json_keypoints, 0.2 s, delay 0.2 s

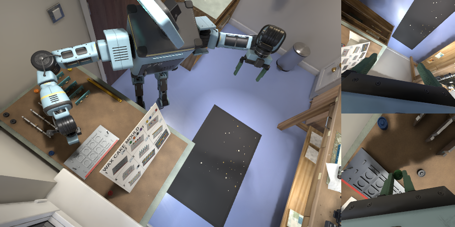R 375 -582 912, 2 -12 -99, -99 -11 -1, 24. L 402 325 1279, 29 -17 -94, 51 86 0, 110. Base. Camera 746 -341 1974, -32 28 -90, 32 93 18
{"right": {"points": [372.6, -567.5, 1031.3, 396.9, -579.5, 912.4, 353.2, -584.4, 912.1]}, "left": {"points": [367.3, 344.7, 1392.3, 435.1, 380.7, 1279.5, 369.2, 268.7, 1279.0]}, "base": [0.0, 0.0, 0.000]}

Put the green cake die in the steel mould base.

{"right": {"points": [454.8, -563.4, 1031.0, 477.8, -572.1, 912.3, 446.4, -584.1, 911.9]}, "left": {"points": [367.6, 344.8, 1392.2, 435.4, 380.8, 1279.3, 369.4, 268.8, 1278.9]}}
